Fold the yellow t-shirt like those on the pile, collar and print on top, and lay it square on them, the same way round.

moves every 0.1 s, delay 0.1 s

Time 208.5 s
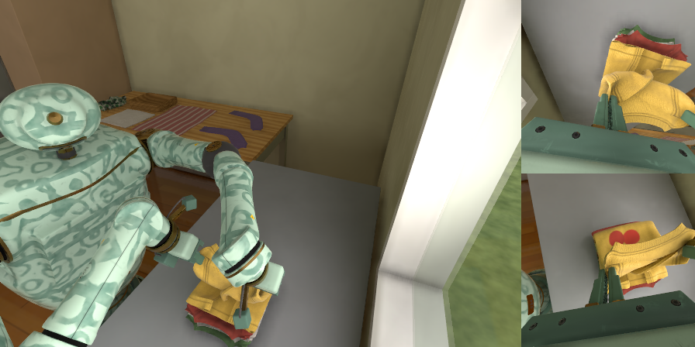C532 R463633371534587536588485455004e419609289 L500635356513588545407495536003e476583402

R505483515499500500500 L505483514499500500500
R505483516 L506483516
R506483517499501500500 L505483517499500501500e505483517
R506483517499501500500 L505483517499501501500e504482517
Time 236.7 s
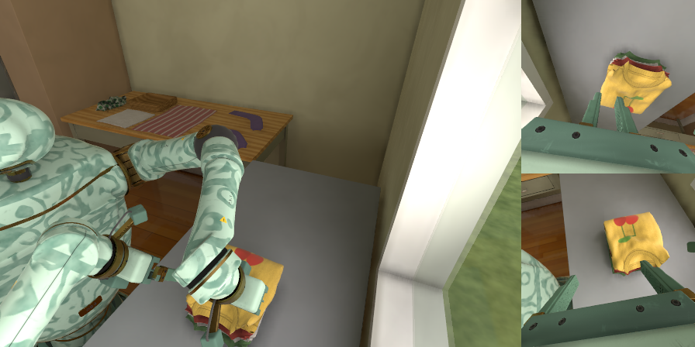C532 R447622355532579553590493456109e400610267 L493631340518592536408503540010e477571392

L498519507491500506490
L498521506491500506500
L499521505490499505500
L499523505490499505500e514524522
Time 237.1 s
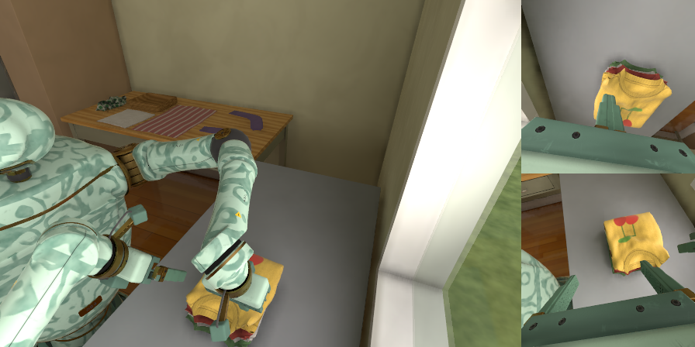C532 R447622355532579553590493456109e400610267 L492640342511597523408501539000e484578401

L499524504490500505500e513527523
L500527503491500504500
L500529502492500503500
L502526501
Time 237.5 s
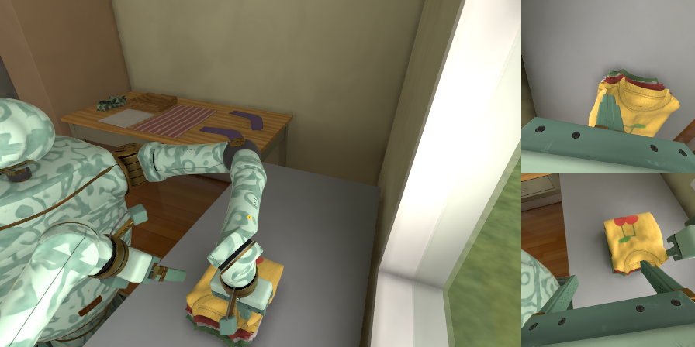C532 R447622355532579553590493456109e400610267 L492650343505599512408500539000e488586408

L503522499
L503515498
L502510499
L502506500
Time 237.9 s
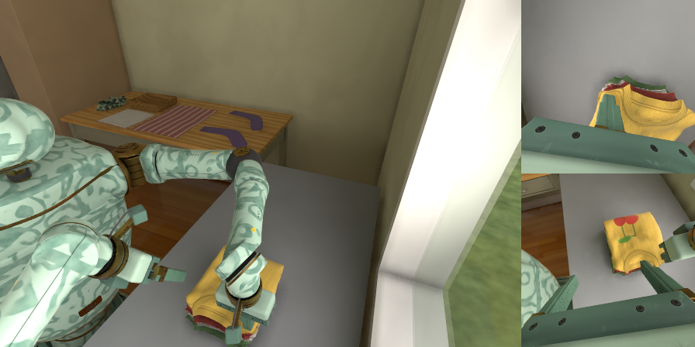C532 R447622354532579553590493456109e400610267 L494658343504599510408500539000e489594410

L501504500
hold
hold
L500500500
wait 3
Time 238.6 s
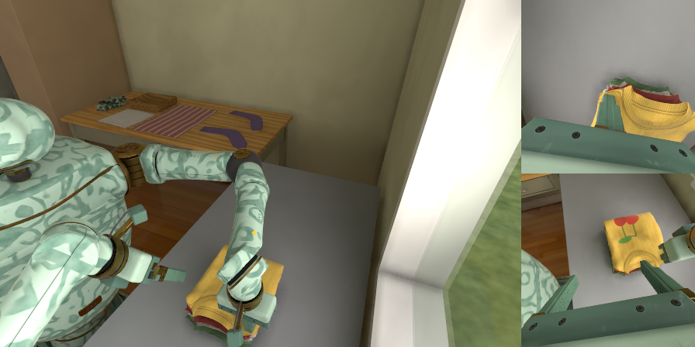C532 R447622355532579553590493456109e400610267 L494660343504599510408500539000e489595409

L499497500
L499492500
L499485500
L500479500501500500500
L500475500503500499500
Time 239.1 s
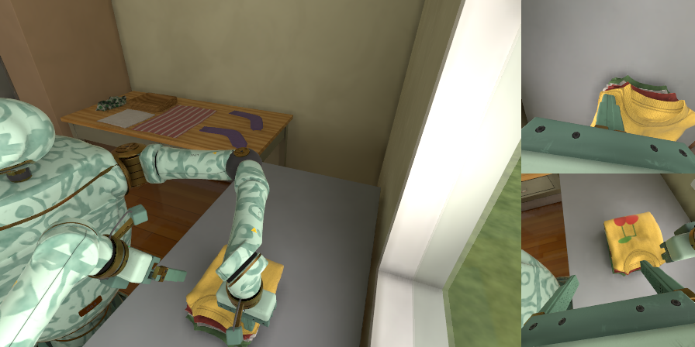C532 R447622355532579553590493456109e400610267 L494655343504599510408500539000e489591409

L499474499505500498518
L499475498506500497500
L499477496508500496540
L500478494509500494525
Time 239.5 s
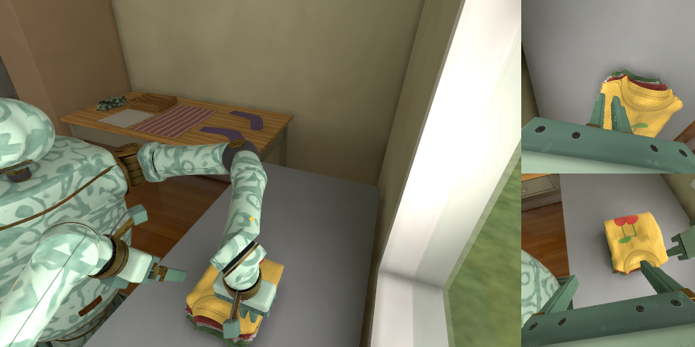C532 R447622355532579553590493456109e400610267 L494645342508598517408500539033e486583404

L499479493510501493523
L499480494511501493500
L500480494511501494517
L500480494510500494500
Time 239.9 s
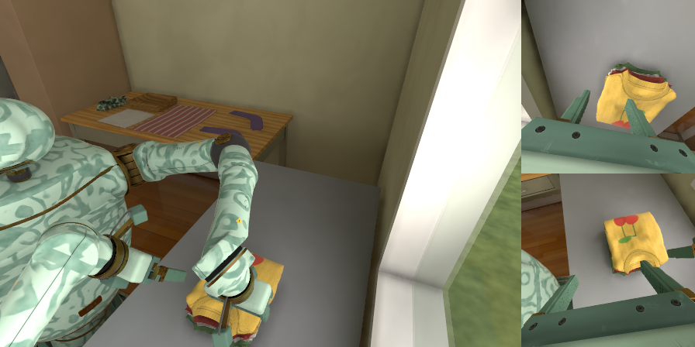C532 R447622355532579553590493456109e400610267 L494638340516594529408503540063e482577396

L500480494509501494516
L499480494509501494500
L500481494509501494511
L500484495508501494500
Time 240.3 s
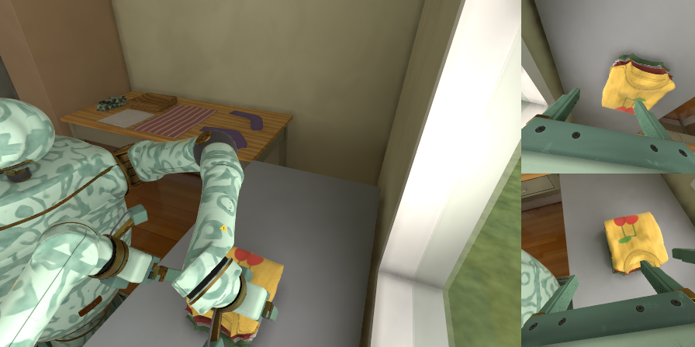C532 R447622355532579553590493456109e400610267 L494630337523588541409505542096e474571386

L500486496507501495503
L500489497505501497500
L499493498503501498500
L499497499
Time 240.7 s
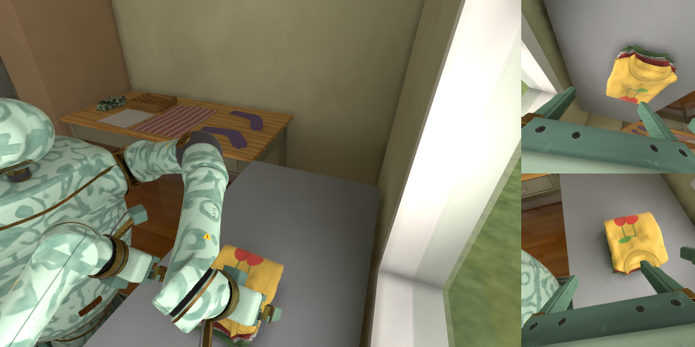C532 R447622354532579553590493456109e400610267 L494623335530581550410506543110e468568379

hold
hold
hold
hold
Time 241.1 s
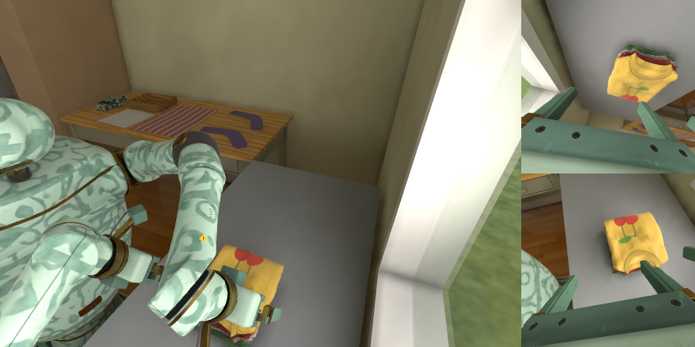C532 R447622355532579553590493456109e400610267 L494623335531581550410507544110e467568378

hold
hold
hold
hold
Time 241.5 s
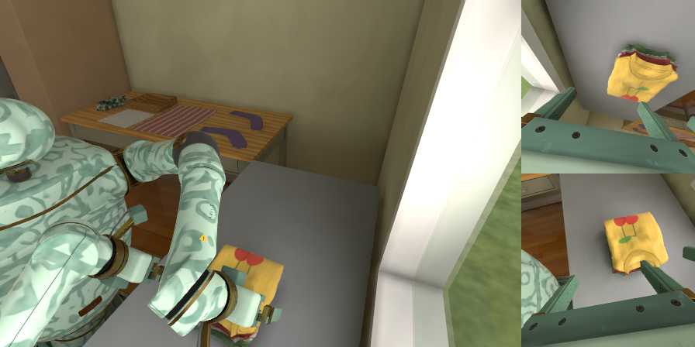C532 R447622355532579553590493456109e400610267 L494623335531581550410507544110e467568378

hold
hold
hold
hold
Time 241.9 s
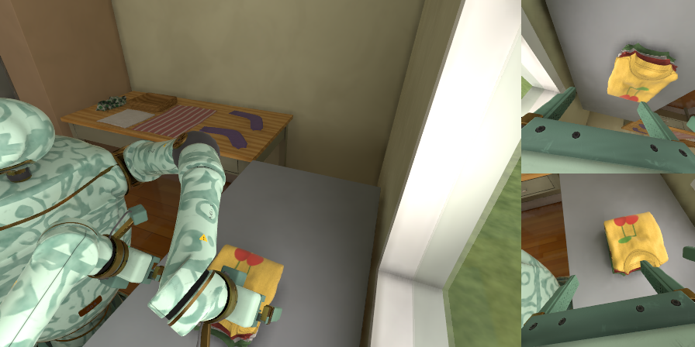C532 R447622355532579553590493456109e400610267 L494623335531581550410507544110e467568378

done
